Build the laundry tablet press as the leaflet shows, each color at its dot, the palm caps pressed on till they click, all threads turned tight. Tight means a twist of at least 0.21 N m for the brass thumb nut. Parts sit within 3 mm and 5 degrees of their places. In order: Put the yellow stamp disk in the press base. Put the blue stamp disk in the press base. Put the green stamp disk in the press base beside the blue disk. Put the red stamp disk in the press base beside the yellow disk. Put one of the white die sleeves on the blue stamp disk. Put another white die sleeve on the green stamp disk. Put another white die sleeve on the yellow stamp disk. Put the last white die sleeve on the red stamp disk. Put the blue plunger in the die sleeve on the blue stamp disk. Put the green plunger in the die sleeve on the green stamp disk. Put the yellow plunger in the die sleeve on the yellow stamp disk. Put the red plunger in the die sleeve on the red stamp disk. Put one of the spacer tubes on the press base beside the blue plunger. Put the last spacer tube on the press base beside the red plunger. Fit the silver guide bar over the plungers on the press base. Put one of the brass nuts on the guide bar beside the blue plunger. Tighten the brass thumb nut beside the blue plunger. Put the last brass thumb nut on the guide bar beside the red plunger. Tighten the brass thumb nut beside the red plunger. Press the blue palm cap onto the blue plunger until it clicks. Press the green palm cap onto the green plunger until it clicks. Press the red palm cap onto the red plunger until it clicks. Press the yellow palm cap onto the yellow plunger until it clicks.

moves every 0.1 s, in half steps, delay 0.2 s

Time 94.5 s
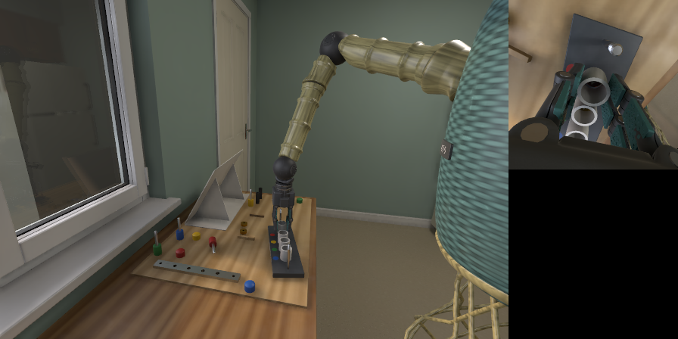C516 R526620472499600500600501502036e573457506

R500508500
R500508500
R500508500
R498506499
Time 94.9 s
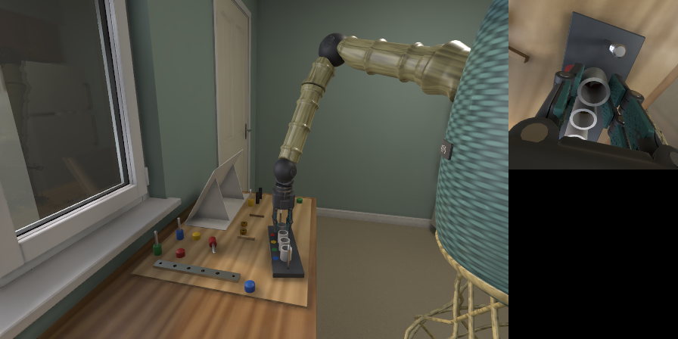C516 R526622472500600500600500502036e572458506

hold
R501500498
hold
hold
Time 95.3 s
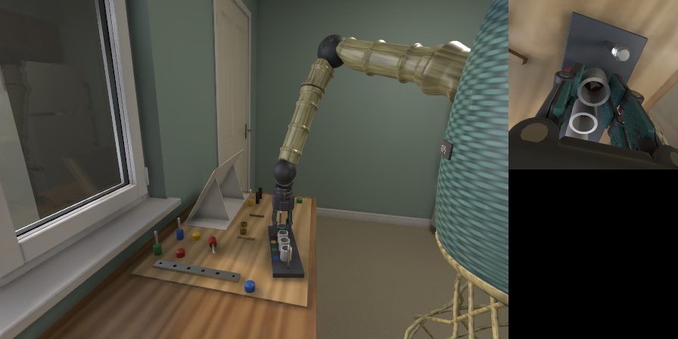C516 R526623472500600500600500502036e572459506

hold
R500500500501500498517
hold
hold
R499500497
